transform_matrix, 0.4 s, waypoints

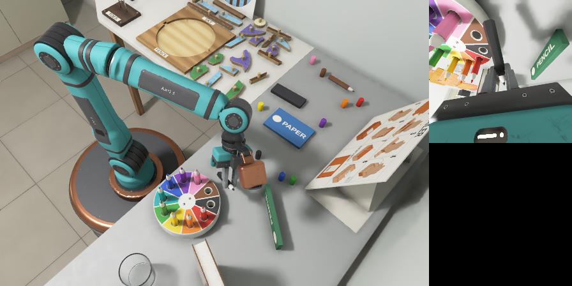R 568 -96 123, 14 -50 -86, 76 60 -23, 19. Base. Camera 704 -513 1027, -22 50 -84, 92 39 -1
matrix: -0.630 0.765 0.136 0.568 0.625 0.603 -0.495 -0.096 -0.461 -0.227 -0.858 0.123; gripper: 0.019
base: 0.000 0.000 0.000

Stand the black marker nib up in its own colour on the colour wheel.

matrix: -0.345 0.926 0.152 0.553 0.492 0.316 -0.811 -0.118 -0.799 -0.205 -0.565 0.155; gripper: 0.013
